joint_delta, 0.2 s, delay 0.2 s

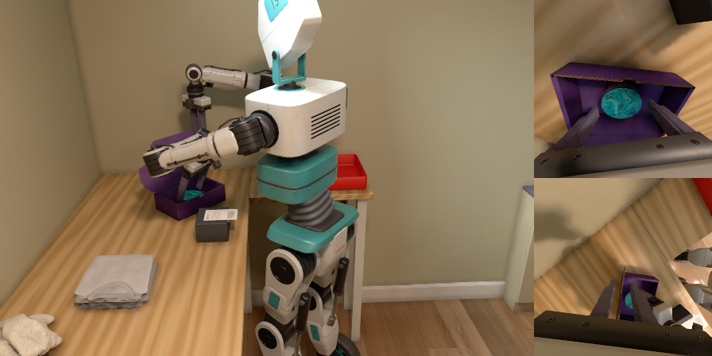R joints 91 8 -75 56 82 -103 -37, 573 -65 238, 0 0 -100, -99 10 0, 34. L joints 69 23 -89 100 47 -85 87, 510 76 57, 39 6 -92, -16 99 0, 112. Torso joints 401. Base. Camera -810 1212 873, 58 -71 -41, -79 -62 -4

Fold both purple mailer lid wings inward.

L570563545562601471370460 B500500500
